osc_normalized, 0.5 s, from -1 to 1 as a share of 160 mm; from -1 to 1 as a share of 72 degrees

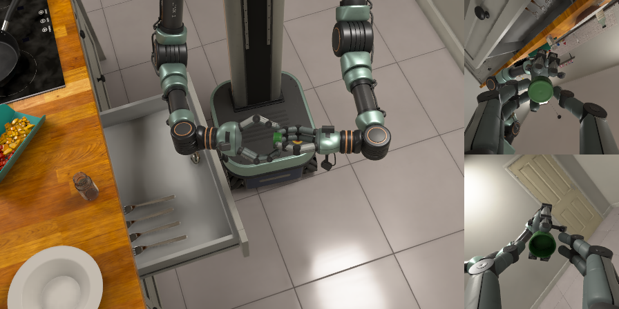R 548 -99 1052, 31 95 7, 72 -18 -67, 52, tips 0 -35 146, 12 34 147, -12 34 147. L 556 -82 1054, -30 -95 -7, 77 -29 57, 32, tips 0 25 145, 12 -25 146, -12 -24 146. Camera 1188 -280 2265, -46 5 -89, 21 98 -6

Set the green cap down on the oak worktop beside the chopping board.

[0.004, 0.006, 0.000, 0.000, 0.000, 0.000, 0.34, 0.000, 0.034, -0.002, 0.000, -0.037, 0.000, 0.000, -0.037, 0.000, 0.000, 0.000, 0.000, 0.000, 0.000, 0.000, 0.72, 0.000, 0.000, 0.000, 0.000, 0.000, 0.000, 0.000, 0.000, 0.000]
